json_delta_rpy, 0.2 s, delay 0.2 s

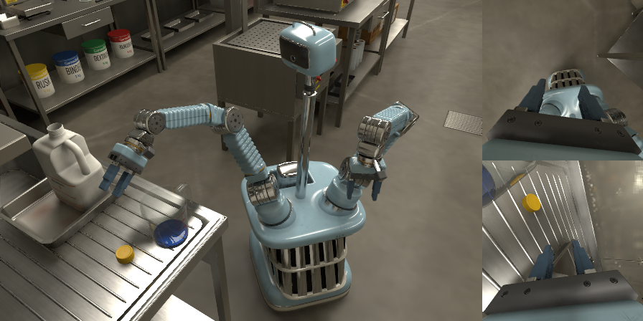R 283 -708 1026, 61 -60 -52, 25 -48 84, 39. L 384 22 916, 11 -4 -99, -33 -94 0, 64. Camera 1083 -486 1704, -77 15 -63, 22 97 -4

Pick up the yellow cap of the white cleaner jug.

{"right": {"position": {"x": 18.2, "y": 2.4, "z": -12.6}, "rotation": {"roll": 10.8, "pitch": -6.6, "yaw": -3.6}}}
